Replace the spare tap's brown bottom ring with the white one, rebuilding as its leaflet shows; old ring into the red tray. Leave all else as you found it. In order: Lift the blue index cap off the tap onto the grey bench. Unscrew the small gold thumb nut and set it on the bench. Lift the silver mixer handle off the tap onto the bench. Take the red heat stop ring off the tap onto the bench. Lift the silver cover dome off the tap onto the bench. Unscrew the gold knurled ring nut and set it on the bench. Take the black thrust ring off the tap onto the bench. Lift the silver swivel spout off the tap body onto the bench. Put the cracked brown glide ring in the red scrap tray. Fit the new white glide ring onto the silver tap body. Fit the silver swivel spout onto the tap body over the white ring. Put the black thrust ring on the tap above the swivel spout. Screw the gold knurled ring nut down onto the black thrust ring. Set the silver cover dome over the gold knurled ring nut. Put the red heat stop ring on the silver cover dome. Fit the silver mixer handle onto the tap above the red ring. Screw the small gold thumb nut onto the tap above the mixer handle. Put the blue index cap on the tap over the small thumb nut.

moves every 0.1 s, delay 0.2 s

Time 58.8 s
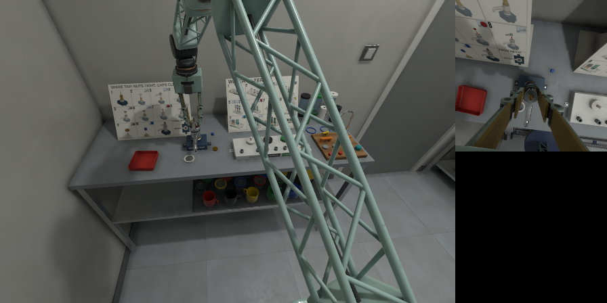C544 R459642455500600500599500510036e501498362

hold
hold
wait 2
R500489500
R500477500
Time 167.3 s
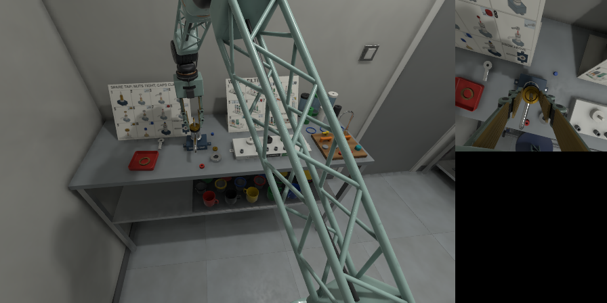C544 R459647455500600500599500515048e500500363

R500501500500542500500
R500501500500542500500
R500501500500543500500
R500501500500543500500
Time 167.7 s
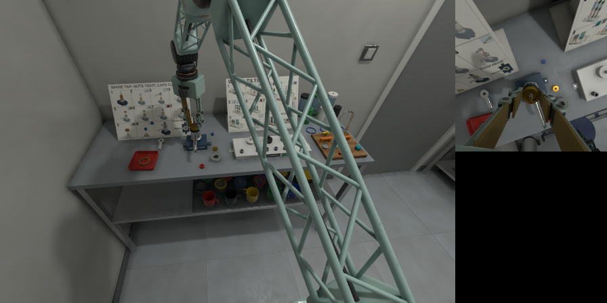C544 R459647455500600500589500455048e500500363

R500501500500542500500
R500501500500542500500
R500501500500543500500
R500501500500542500500
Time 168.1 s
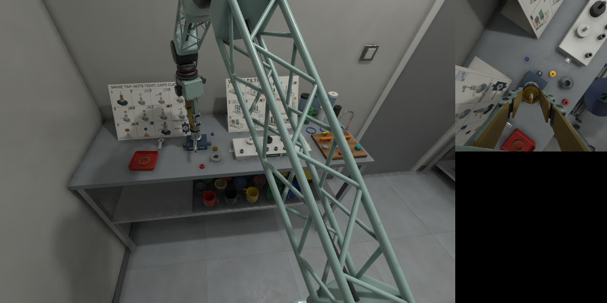C544 R459647455500600500546500411048e500500363

R500501500500542500500
R500501500500542500500
R500501500500542500500
R500501500500542500500
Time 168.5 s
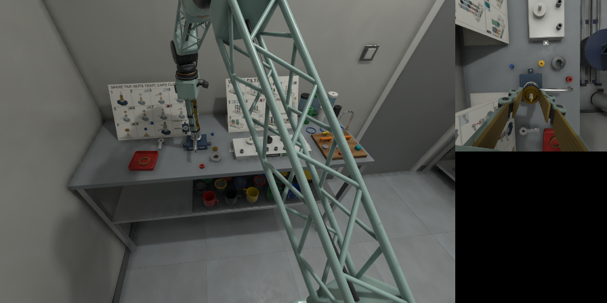C544 R459647455500600500485500401048e500500363

R500501500500543500500
R500501500500542500500
R500501500500530500500
R500501500500513500500
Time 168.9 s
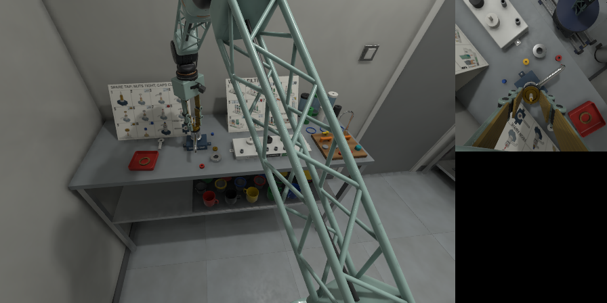C544 R459647455500600500430500428048e500500363

hold
hold
R500501500500500500510
R500501500500500500509
R500501500500499500500
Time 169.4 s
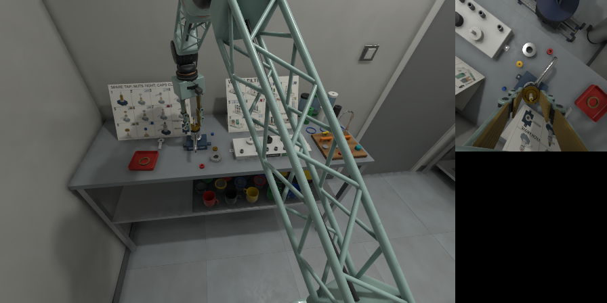C544 R459647455500600500418500443048e500500363

hold
R500500500500494500500
R500500500500480500500
R500500500500466500500
